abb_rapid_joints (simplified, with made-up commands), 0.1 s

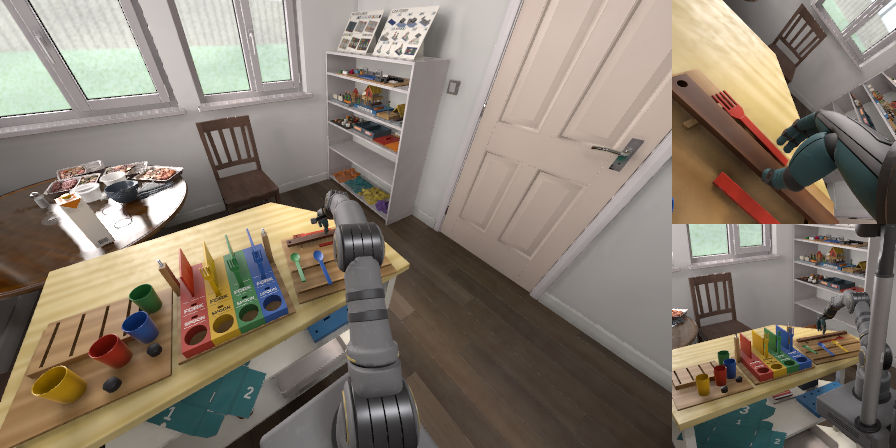R joints 27 50 2 64 15 31 -25, 630 -240 58, 0 1 -100, 98 -21 0, 34, tips 13 16 104, 18 63 105, 3 63 105. Torso joints 477. Base. Head -33 39. Camera 11 111 660, 65 -43 -63, -55 -83 0
MoveAbsJ [27.4,49.9,1.6,64.1,14.8,31.0,-24.6], v10, fine, tool0;
g_MoveTo 34.4;
Set_thumb [12.5,15.8,104.3];
Set_index [18.0,63.0,105.1];
Set_middle [3.0,62.6,105.4];
Set_torso [477.2];
Set_base [0.0,0.0,0.0];
Set_head [-33.4,39.4];

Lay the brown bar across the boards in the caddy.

MoveAbsJ [27.8,51.8,2.4,65.1,15.1,28.1,-25.6], v150, fine, tool0;
g_MoveTo 34.3;
Set_thumb [12.7,15.2,104.3];
Set_middle [3.0,62.7,105.4];
Set_base [0.0,-0.1,0.0];
